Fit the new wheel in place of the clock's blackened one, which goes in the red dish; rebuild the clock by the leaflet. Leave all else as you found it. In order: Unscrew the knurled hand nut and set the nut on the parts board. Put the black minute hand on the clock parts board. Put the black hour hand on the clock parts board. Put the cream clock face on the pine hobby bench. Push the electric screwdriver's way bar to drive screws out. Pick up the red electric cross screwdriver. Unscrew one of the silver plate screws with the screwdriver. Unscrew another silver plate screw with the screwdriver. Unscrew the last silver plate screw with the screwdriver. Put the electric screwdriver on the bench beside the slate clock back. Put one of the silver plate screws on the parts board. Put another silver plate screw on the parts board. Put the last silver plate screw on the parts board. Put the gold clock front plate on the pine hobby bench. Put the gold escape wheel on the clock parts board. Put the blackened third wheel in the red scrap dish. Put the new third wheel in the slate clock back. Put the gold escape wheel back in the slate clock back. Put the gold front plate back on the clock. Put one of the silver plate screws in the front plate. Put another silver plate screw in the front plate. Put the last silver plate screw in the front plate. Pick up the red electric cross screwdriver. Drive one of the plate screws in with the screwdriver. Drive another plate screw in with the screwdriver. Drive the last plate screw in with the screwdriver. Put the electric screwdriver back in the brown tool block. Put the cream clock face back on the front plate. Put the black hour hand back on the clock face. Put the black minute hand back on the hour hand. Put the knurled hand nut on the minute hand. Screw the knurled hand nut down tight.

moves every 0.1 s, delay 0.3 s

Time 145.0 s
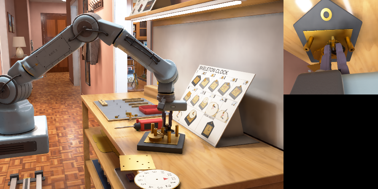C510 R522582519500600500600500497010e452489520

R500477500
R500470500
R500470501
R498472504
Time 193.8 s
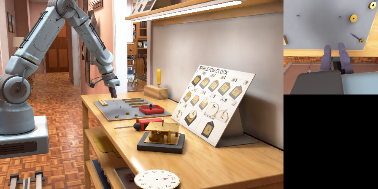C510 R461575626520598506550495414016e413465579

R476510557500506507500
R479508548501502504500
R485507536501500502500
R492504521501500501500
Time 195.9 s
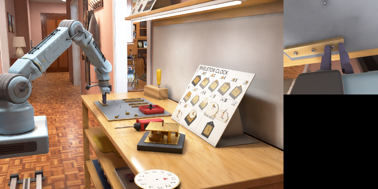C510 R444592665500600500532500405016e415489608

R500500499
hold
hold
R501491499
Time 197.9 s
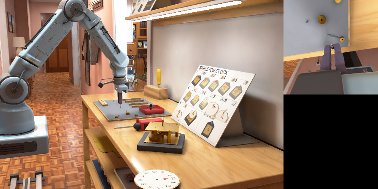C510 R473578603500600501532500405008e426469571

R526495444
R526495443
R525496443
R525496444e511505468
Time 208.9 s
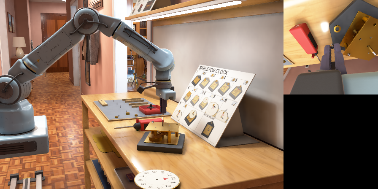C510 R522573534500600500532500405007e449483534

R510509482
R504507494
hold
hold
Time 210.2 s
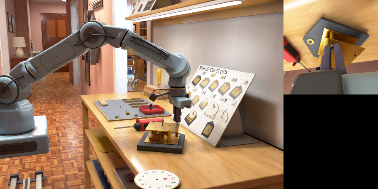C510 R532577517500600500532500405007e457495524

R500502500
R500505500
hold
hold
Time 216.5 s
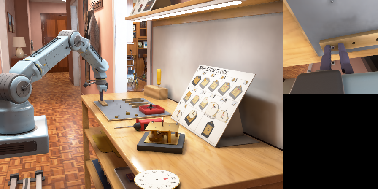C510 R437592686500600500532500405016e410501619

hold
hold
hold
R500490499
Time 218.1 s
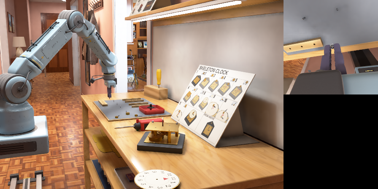C510 R455579648500600501532500405007e419479596

R526494443
R526494444
R527494444
R526494444
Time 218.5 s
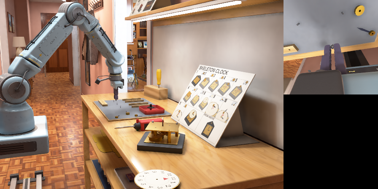C510 R466577624500600501532501405007e423472581

R526494444
R526494443
R526495444
R525494445
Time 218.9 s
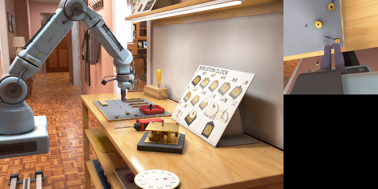C510 R478574599500600501532501405007e427468567

R526494444
R527494443
R526495443
R526494444499500500500
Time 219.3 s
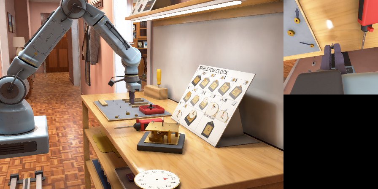C510 R489572575500600501532501405007e431467554

R525494445
R526494444
R525495444
R525495444
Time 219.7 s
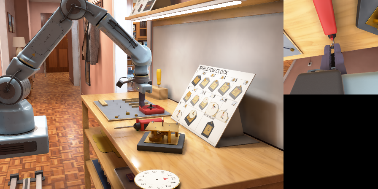C510 R500569551500600500532500405007e435469542

R526494444
R526494444
R525496445
R521504452
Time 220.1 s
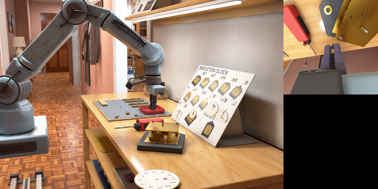C510 R512567526500600500532500405007e440474530

R518513461
R512521477
R505524490
R501516497
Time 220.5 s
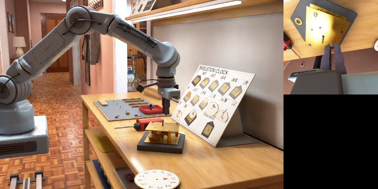C510 R522567504500600500532500405007e447483519

hold
hold
hold
R500504500
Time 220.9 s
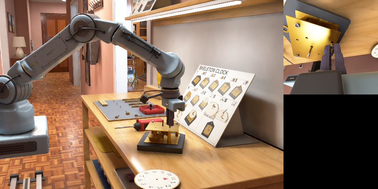C510 R524575499500600500532500405007e451490515

R499506500
R499506500
R500504500
hold
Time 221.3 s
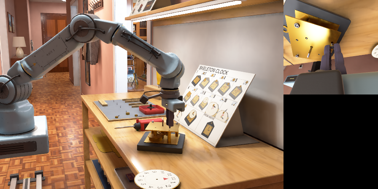C510 R524576499500600500532500405007e451490515

R500501500
hold
hold
R500502500
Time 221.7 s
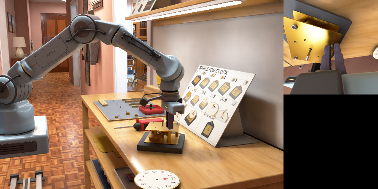C510 R524577499500600500532500405007e452491514

R500504500
R500504499
R500502500
hold
hold
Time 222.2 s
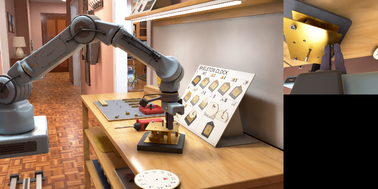C510 R524578499500600500532500405007e452491514

R500500500500500500540
R500500500500500500540
R500500500500500500540
R500500500500500500538
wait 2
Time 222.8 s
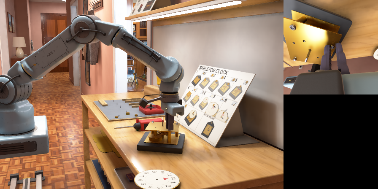C510 R524578499500600500532500405016e452491514

hold
hold
R500500501
R500500502
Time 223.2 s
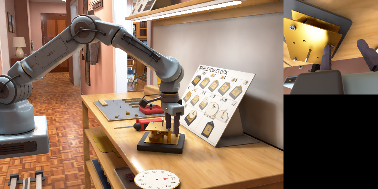C510 R524578499500600500532500405054e452491514

R499492502
R499480502500500501500
R497468507499500503500
R495462516498500505500
R492468528498500506500e494486517
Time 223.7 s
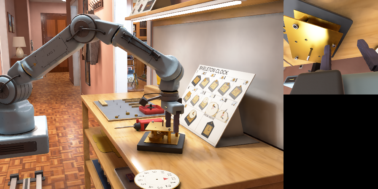C510 R523576500500600500532500405054e452490515

R489484539498500508500
R486499547497499509500
R486509550497499509500
R485513549497500509500
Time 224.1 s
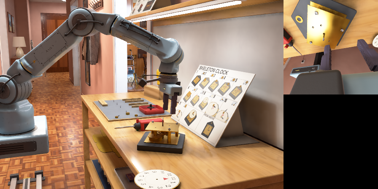C510 R521562509492600498532500405054e449484520

R486516548497500509500
R486516548497500509500
R485516549497500510500
R486514548498500509500
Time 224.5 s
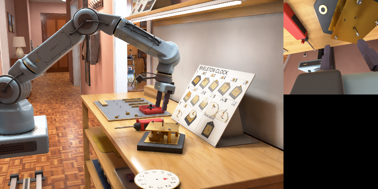C510 R514566530479598493532500405054e450483532

R486514548498500508500
R488513543498500506500
R491511533
R494507520500500501500
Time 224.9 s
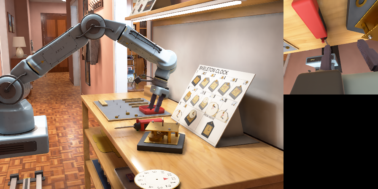C510 R508572551466594489532500405054e453487544

R497502508
R500500502
hold
hold
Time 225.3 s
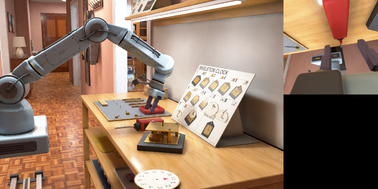C510 R504576563463592487532500405054e454490553

R500514500500498501500
R500528500
R501533499500499500500
R501530498500499499500
R500527498
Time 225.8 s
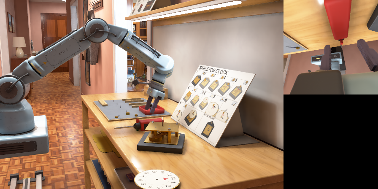C510 R505578563462592487534500406054e455492553

R500524499
R500514499500500500500
hold
hold
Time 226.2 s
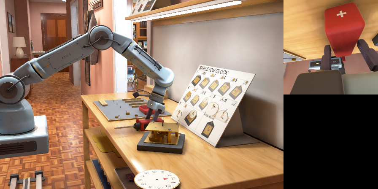C510 R505592563462592486535500406054e459498553

hold
R501500499500500500460
R501500497500500500460
R501500498500500500460
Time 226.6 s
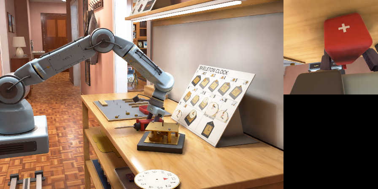C510 R505595562462592486535500406054e460500554

R501500499500500500460
R500500500500500500490
R500500500500500500490
R500500500500500500490
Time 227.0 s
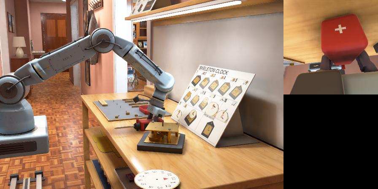C510 R505595562462592486535500406041e460501553

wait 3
R500489500
R501478500500500499500
R502466497501500494500
R504458494503500489500
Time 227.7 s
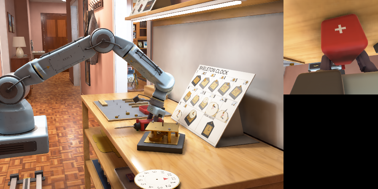C510 R505595562462592486535500406041e460501553

R507455487505502483500
R510458481506504479500
R512462475507505476500
R512466472506507475500
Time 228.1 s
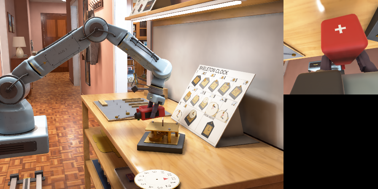C510 R506580560474596490535499406041e454490551

R513468471506508476500
R513469471505509476500
R513470470504510476500
R513470470503510476500
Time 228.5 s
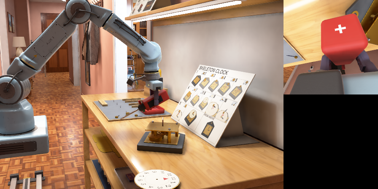C510 R512564549509600500525498403041e440473541

R513470469502510476500
R512469469501511477500
R512469469501511477500
R512469469500511476500
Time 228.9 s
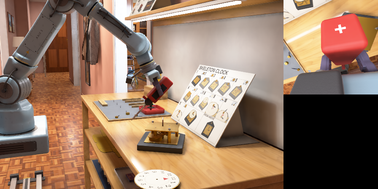C510 R518552536544590502510498401041e428463534

R512468467499511476500
R512468468499511476500
R512470465498512477500
R511475464497512480500
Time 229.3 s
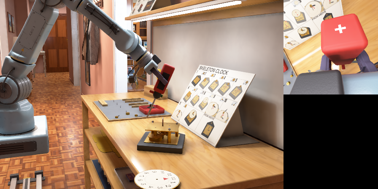C510 R523538523572569494493498400041e419458532

R509492470497510486500
R507511476498507492500
R504523485499505497500
R501525493499503501500
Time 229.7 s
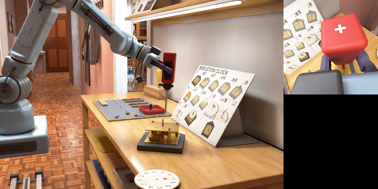C510 R528527508587543478476500403041e418457533

R500515499
R500505500
hold
hold
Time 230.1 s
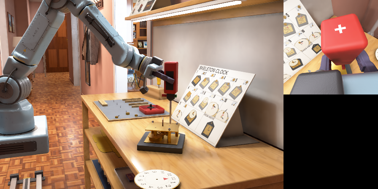C510 R529536502587540472470500405041e425461533

R499503502
R498506503
R499505502
hold
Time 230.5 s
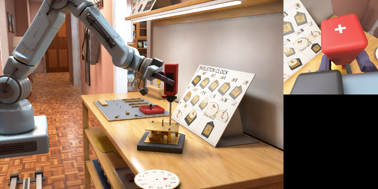C510 R529537502587540472470500405041e426462533

hold
hold
R499501500
R499503500
R499505500
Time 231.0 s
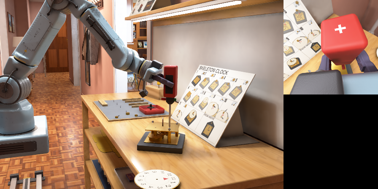C510 R529539503587540472470500405041e427462533

R499506500
hold
hold
hold
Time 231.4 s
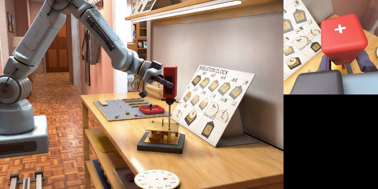C510 R529539503587540472470499405041e427463533

hold
hold
hold
R501504501
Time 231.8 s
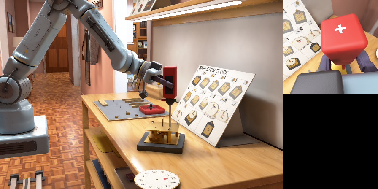C510 R529539502588539472470498405041e427463533

hold
hold
hold
hold
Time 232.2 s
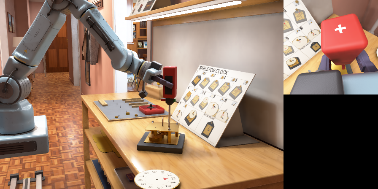C510 R529539503588540472470499405041e427463533

hold
hold
hold
hold
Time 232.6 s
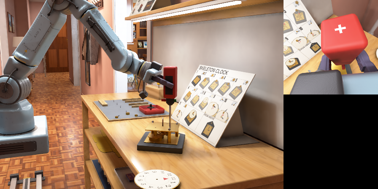C510 R529539503588539472470498405041e427463533

R500498501
R501492501
R500488500
R499489500
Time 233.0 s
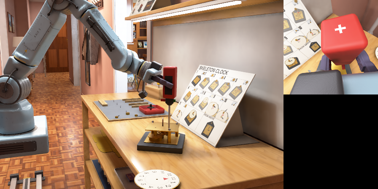C510 R529540503587540472470498405041e427463534

R500494500500500500500
hold
hold
R500505500
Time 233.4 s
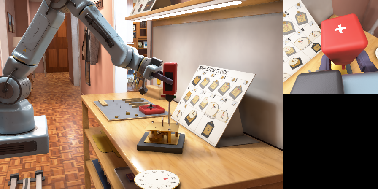C510 R529536503587540472470500405041e425461533

R500509499
R501508499
hold
R500500500500500501500
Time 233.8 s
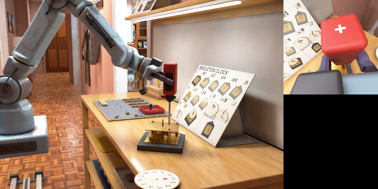C510 R529537503587541472470500405041e425462533

R499499500
hold
hold
hold
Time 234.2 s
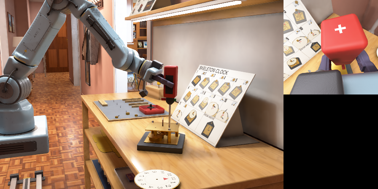C510 R529539503587541472470500405041e427462533

R500502500
R501504500
R501506500
R500505500
R500504500
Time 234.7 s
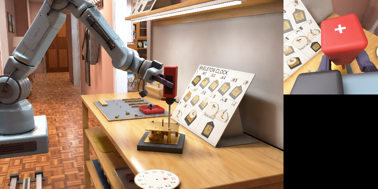C510 R529539503587541472470500405041e427462533

R500504500501500500500
hold
hold
hold
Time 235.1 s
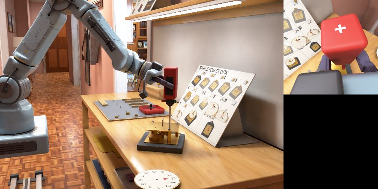C510 R529540502587541472470499405041e428463533

hold
hold
hold
R500504500
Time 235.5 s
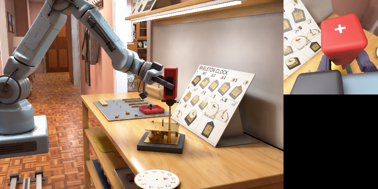C510 R529540502587540472470499405041e428463533

hold
hold
hold
R500504500
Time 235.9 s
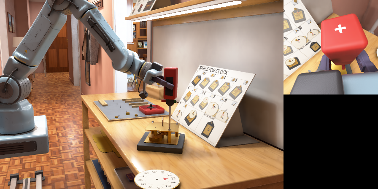C510 R529540502587540472470499405041e428463533

hold
R500505500
hold
R500504500
